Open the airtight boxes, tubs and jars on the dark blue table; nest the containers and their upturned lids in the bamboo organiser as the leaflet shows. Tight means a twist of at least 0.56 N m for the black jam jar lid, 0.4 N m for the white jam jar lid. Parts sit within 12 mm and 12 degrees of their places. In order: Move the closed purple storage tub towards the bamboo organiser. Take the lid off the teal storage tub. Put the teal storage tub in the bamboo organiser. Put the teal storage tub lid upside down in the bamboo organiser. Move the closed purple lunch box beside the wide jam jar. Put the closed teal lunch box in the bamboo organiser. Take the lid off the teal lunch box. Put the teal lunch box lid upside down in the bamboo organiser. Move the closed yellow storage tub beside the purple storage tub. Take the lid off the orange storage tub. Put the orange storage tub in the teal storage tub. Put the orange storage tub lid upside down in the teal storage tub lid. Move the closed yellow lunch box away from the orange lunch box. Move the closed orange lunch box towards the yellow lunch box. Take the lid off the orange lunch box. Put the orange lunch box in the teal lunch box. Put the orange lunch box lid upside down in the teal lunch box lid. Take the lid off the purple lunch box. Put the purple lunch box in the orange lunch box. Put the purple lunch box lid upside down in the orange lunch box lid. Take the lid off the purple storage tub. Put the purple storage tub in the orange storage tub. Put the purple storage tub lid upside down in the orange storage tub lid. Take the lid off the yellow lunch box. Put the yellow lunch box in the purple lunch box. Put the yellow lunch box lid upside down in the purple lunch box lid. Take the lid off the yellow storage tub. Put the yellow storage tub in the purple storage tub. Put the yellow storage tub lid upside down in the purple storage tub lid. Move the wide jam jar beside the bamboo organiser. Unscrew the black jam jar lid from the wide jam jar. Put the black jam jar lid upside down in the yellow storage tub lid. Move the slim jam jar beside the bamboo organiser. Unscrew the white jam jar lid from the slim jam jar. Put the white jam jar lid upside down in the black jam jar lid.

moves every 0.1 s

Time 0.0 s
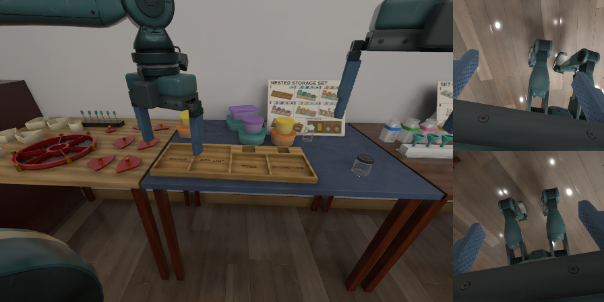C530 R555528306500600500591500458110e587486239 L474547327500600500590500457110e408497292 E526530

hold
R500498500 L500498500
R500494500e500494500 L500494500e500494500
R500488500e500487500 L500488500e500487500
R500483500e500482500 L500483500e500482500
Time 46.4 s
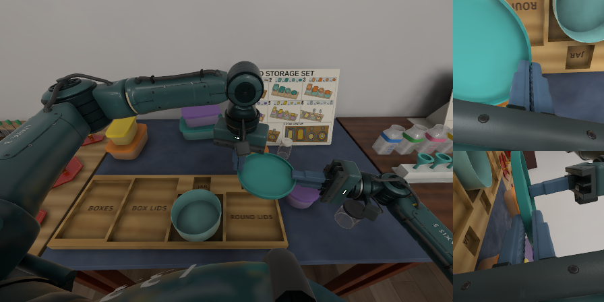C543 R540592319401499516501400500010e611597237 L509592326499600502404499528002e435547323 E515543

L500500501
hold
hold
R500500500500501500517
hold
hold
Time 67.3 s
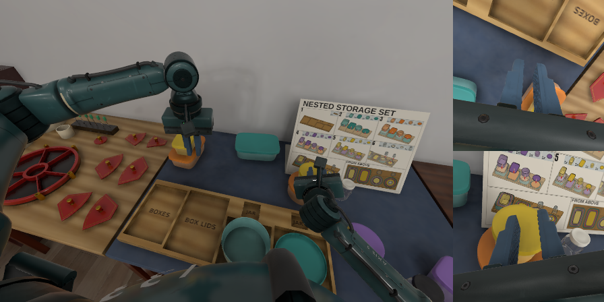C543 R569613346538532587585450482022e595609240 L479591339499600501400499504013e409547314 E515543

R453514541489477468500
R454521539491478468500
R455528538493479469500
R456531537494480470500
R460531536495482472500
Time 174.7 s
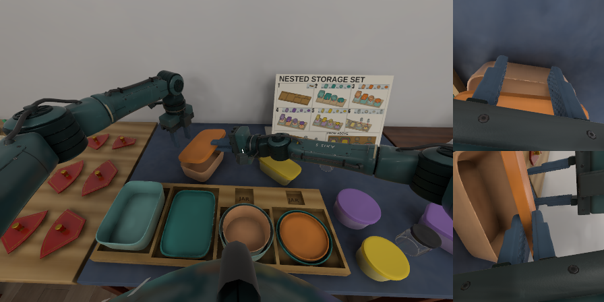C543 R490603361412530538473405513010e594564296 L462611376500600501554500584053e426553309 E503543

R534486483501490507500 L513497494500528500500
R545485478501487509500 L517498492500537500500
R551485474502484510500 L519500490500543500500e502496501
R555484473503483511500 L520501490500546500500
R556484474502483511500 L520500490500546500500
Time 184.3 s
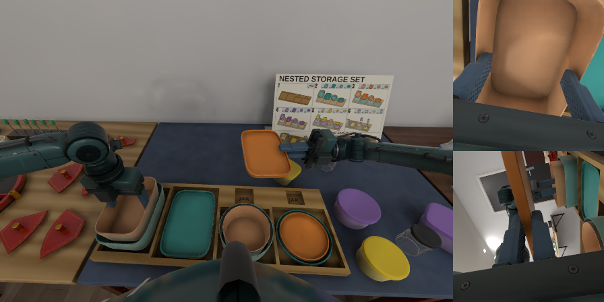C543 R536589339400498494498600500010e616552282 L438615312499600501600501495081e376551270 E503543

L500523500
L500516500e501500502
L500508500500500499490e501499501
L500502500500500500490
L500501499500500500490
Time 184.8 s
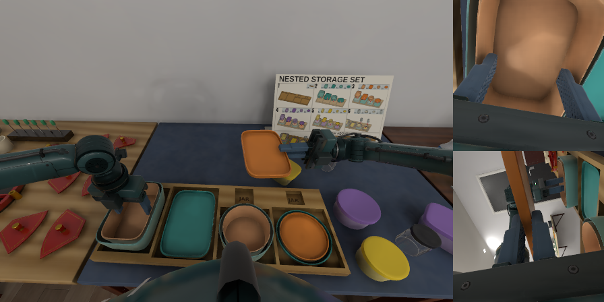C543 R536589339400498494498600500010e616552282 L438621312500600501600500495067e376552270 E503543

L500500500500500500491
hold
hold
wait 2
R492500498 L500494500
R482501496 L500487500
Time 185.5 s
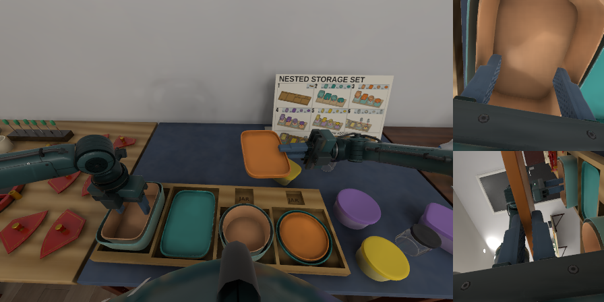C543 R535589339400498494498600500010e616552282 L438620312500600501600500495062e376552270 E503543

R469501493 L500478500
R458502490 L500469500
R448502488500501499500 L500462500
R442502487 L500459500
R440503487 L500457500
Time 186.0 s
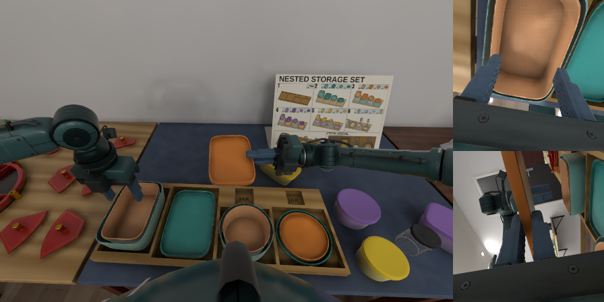C543 R510590333400499495499600500010e610555287 L438602312500600502600500495062e375547269 E503543

R441503487 L501458500
R446502488e487507508 L507463501e505486509
R453502489e476510514 L515468503499499500510
R465502493 L529477506499498500500
R478502496 L541487510500497500500
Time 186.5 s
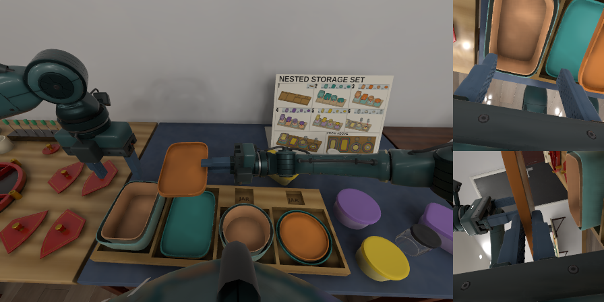C543 R483592327400499495499600500010e597561295 L445583313500600501600500497072e380540277 E503543

R490501498 L550495511500497500500
L553500511500497500500
L544505509500497500500
L532507506
L517507503500499499500
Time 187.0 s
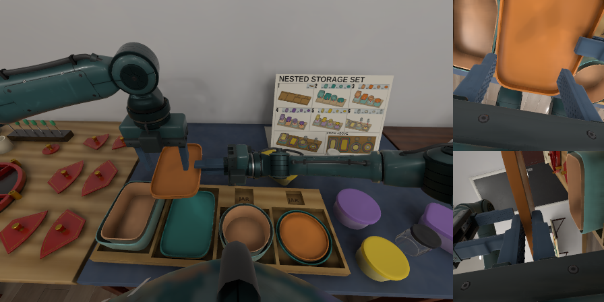C543 R480592326400499495499600500010e596562295 L469583318499600501600501502072e398540296 E503543

L507506502
L502504501
hold
hold
hold
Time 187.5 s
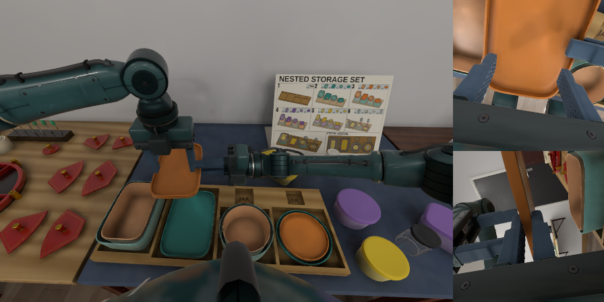C543 R480592326400499495499600500010e596562295 L471585319499600501600500503072e399540297 E503543

L500504500
L500509501500499501500
L499513501
L500514501
L500510500
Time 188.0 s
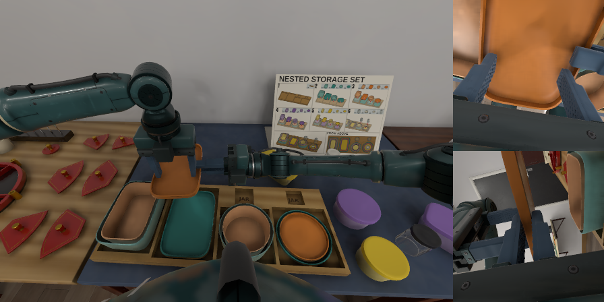C543 R480592326400499495499600500010e596562295 L471591319499600501600501504072e400543298 E503543

L500506500
L500503500
L500502500500500500528
hold
hold
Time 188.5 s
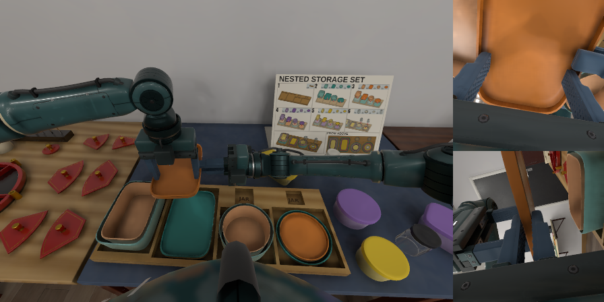C543 R480592326400499495499600500010e596562295 L471592319499600501600501503088e399544298 E503543

hold
hold
hold
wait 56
R501500500500500500521
hold
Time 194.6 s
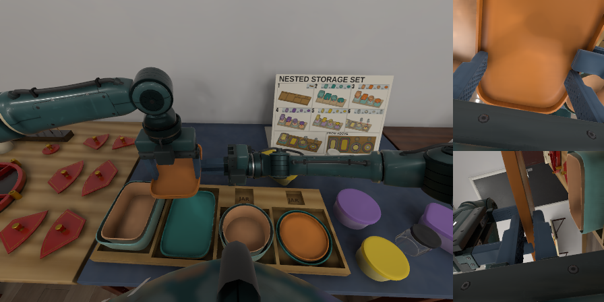C543 R481592326400499496499600500017e596562295 L471592319499600501600501503091e399544298 E503543

hold
hold
hold
R504500500
R510500500
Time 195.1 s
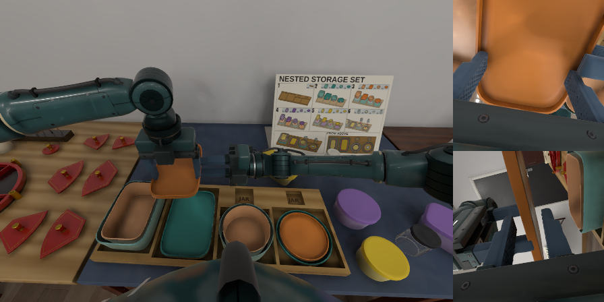C543 R482592326400499496499600500031e596562295 L471592319499600501600501503091e399544298 E503543

R519500500
R527500501
R527500502 L500504497
R521500501 L501510494500501500500
R512500500 L503520488500502500500
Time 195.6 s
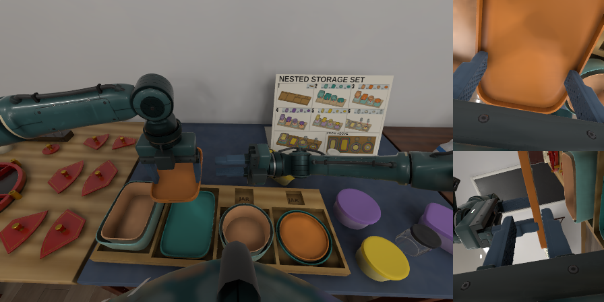C543 R494592327400499496499600500031e604559291 L471595318499600501600501502091e399545297 E503543

L505531481500503500500e501511500
L506539477500504500500
L506543475500504499500
L506541476500503499500
L505534481500503500500
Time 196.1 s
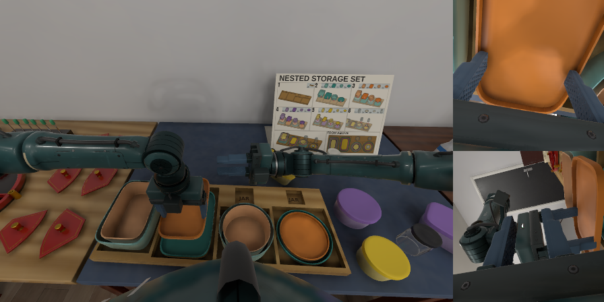C543 R495591327400499495499600500031e605558290 L475616305499600501600501496091e400554297 E503543

L503524489
L501514496
L500507499
hold
L500500500
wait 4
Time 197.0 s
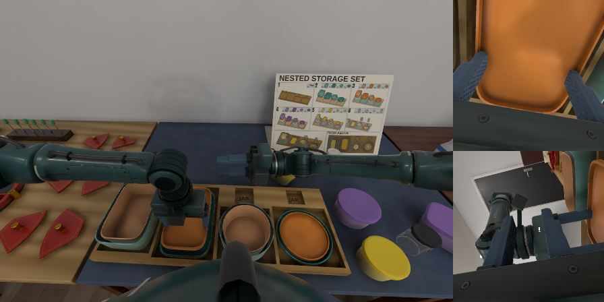C543 R494591327400499495499600500031e605558290 L475622303499600501600501495091e401558297 E503543

hold
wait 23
L500504500501500500500
L500509500501501499500
L500513500
L500514500
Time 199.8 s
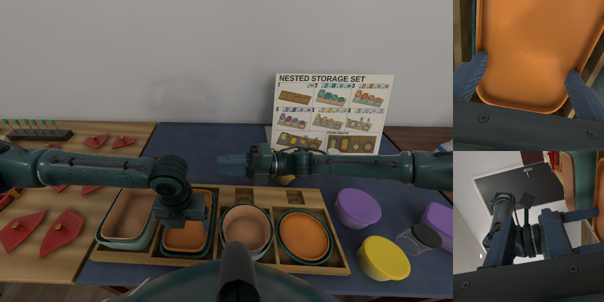C543 R494591327400499495499600500031e605558290 L475626303500600502600500494091e401560296 E503543

L501510500
L500505500500500500490
L500503500500500500490
L500501500500500500490
L500500500500500500497
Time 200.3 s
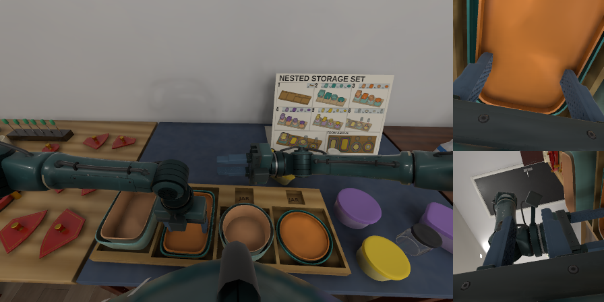C543 R494591327400499495499600500031e605558290 L475629303500600502600500494078e401562296 E503543

hold
hold
L500495500
L500490500e499492501
L500482500e499488502
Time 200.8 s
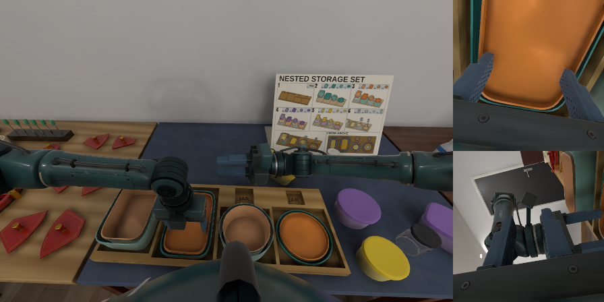C543 R494592327400499495499600500031e605559290 L475626303500600502600500494078e401561296 E503543

L500475500e498486502
L500472500
L500473500
L500479500
L500486500
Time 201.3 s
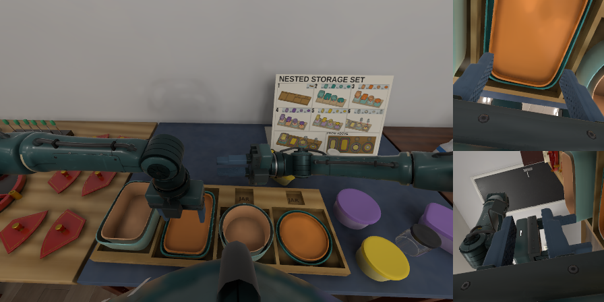C543 R494592327400499495499600500031e605559291 L475613303500600502600500494078e400554297 E503543

L500493500
hold
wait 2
B499498498
B499495495
B498490491
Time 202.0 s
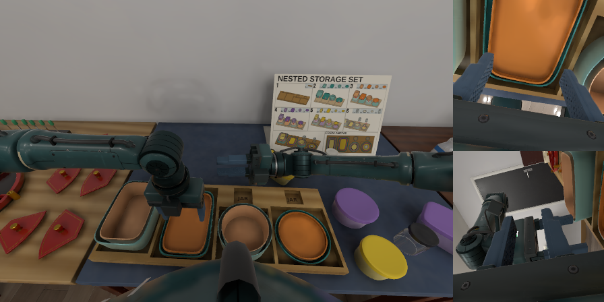C543 R495592327400499495499600500031e605559291 L475612303500600502600500494078e400553297 E503543

B497486487
B495482483
B495479480
B494476477
L500500500 B493473474
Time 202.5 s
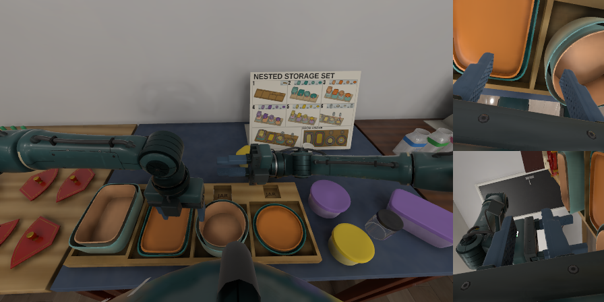C543 R495592327400499495499600500031e605559290 L475612303500600502600500494078e400553297 E503543

B493470471
B492468469
B491467468
B491465467
B491464465
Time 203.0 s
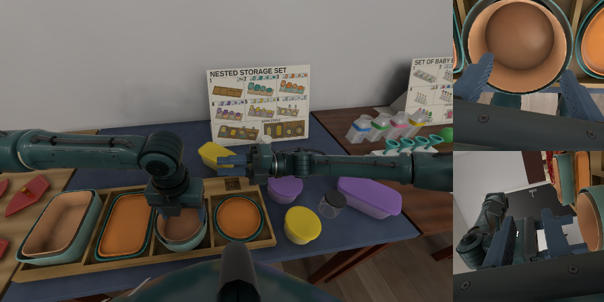C543 R495592327400499495499600500031e605559291 L475612303500600502600500494078e400553297 E503543

B491463464
B490463464
B490463465
B491464465
B491465466
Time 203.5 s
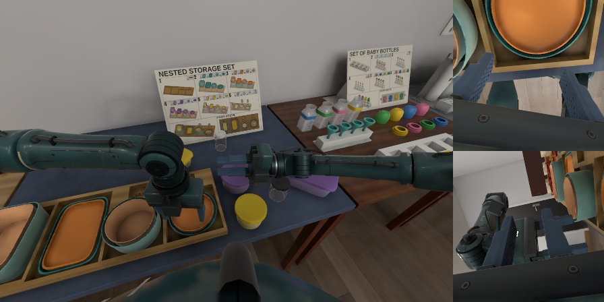C543 R494592327400499495499600500031e605559291 L475612303500600502600500494078e400553297 E503543

B492467468
B492469470
B493471472
B493473475
B494476478
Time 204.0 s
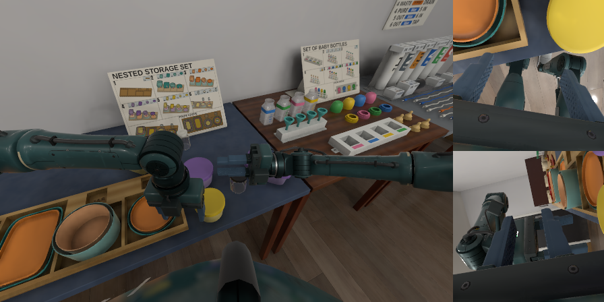C543 R494592327400499495499600500031e605559290 L475612303500600502600500494078e400553297 E503543

B495480480
B496484483
B497487487
B498491492
B499495496
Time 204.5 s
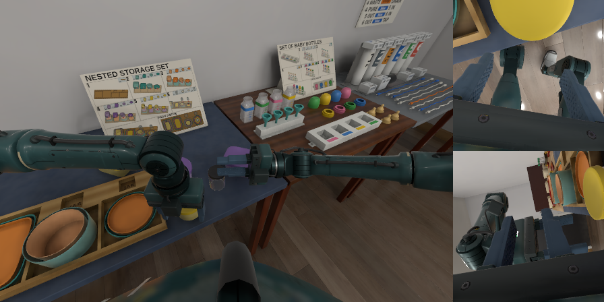C543 R494592327400499495499600500031e604559291 L475612303500600502600501494078e400553297 E503543

hold
hold
hold
E514500
E540500
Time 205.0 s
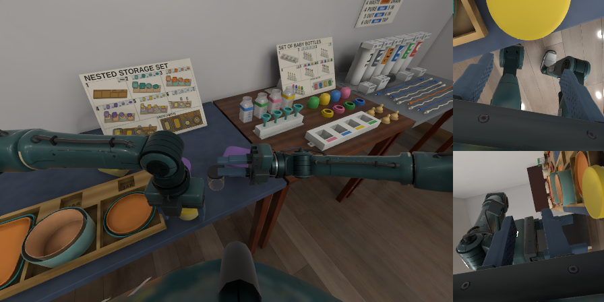C543 R496592327400499497499600500031e605559289 L476612304500600502600500493078e401553298 E503543

E567500
E578500
E567500
E541500
hold
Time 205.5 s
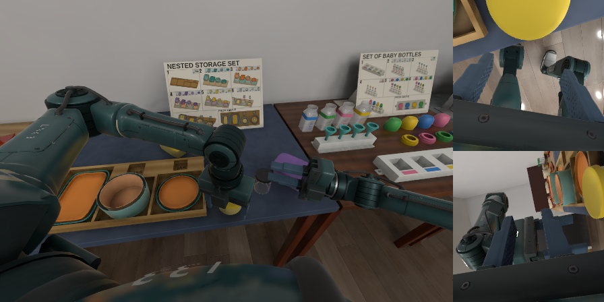C543 R529592323405499530499600500031e620559251 L503612308500600502592500460078e430553328 E523543

hold
hold
hold
hold
hold
R509503500500501499496 L505499506500496500466
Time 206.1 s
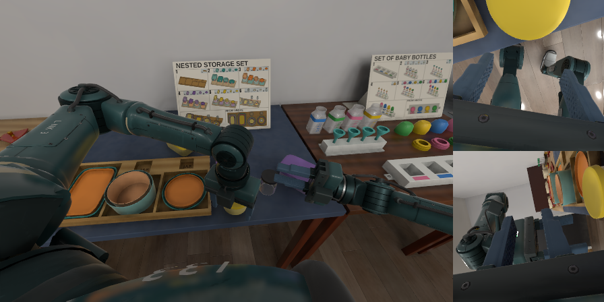C543 R532592322405499532499600500031e621559249 L505612308500600502591500459078e433553329 E524543

R519506500499501498500 L510498513500491500500
R534510501498502496500 L518497523500484500500
R546514502498503494500 L525496532500478500500
R556518501497503492500 L532496540500473500500
R561519501496503492500 L535496545500470500500
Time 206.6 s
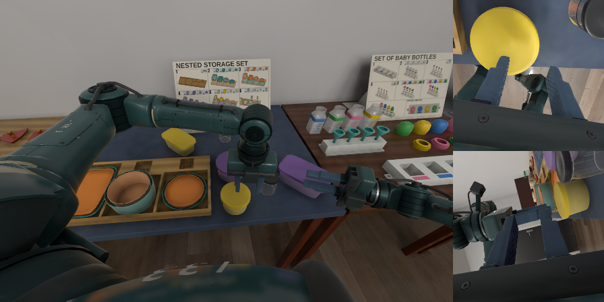C543 R556599323408511537510599496027e625554242 L518610324500600501600500497044e441553331 E524543

R562521501497504492500 L536497546500468500500e534496503
R559523502497504492500 L537498547500468500500
R552525502497503493500 L537499547501468500500
R544527503497503494500 L536500546501468500500
R528524505498502496500 L534502544501470500500
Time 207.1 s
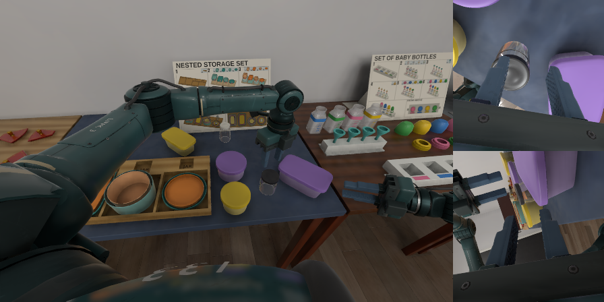C543 R584613325412525541522597489027e626555240 L538608350499600500583501555044e463553331 E524543

R512518508499501497500 L530504539501474499500
R501510508 L522507529501480499500
R496504506 L515508520501487500500
L509508511501493500500
L503507504
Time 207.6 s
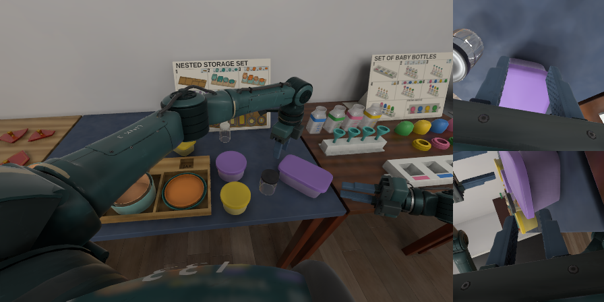C543 R585617327413527542524596489027e623558244 L548612361499600500565500576044e481554325 E524543

L500504501
hold
L500500500501500500500
hold
hold
